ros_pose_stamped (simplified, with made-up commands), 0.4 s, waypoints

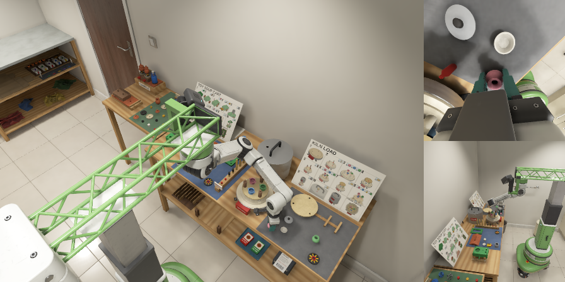R 554 -282 822, 0 0 -100, -71 -71 0, 37. Base. Camera -233 -638 2305, 51 49 -71, 67 -74 -4
pose: {position: {x: 0.5539, y: -0.2820, z: 0.8223}, orientation: {x: 0.924, y: -0.382, z: 0.000, w: 0.000}}
gripper: {position: 0.0366}
base: {forward: 0.0000, left: 0.0000, turn_left: 0.000}

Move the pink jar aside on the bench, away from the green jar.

pose: {position: {x: 0.5539, y: -0.2820, z: 0.8200}, orientation: {x: 0.924, y: -0.382, z: 0.002, w: 0.001}}
gripper: {position: 0.0516}
base: {forward: -0.0001, left: -0.0002, turn_left: 0.000}
